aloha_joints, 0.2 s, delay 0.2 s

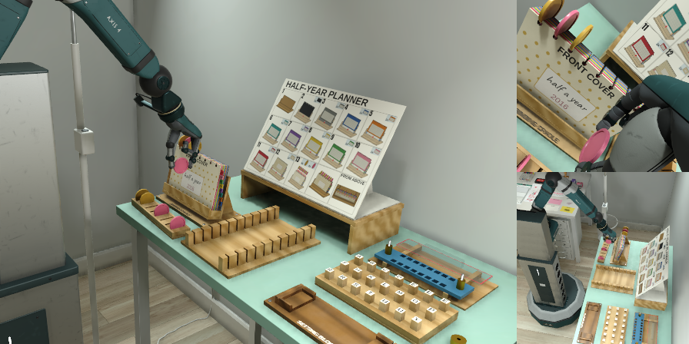R joints 92 22 118 13 0, 60 -497 168, 0 17 -99, -2 -99 -17, 25, tips 15 19 124, 16 72 125, 7 45 63. Torso joints 674. Base. Camera -998 163 603, 71 -62 -34, -64 -76 5
[1.602, 0.383, 2.055, 0.223, -0.008, 0.26, 0.015, 0.019, 0.124, 0.016, 0.072, 0.125, 0.007, 0.045, 0.063, 0.674, 0.000, 0.000, 0.000]

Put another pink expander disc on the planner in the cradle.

[1.531, 0.596, 1.541, 0.770, 0.038, 0.10, 0.015, 0.030, 0.122, 0.017, 0.061, 0.123, 0.007, 0.045, 0.063, 0.674, 0.000, 0.000, 0.000]
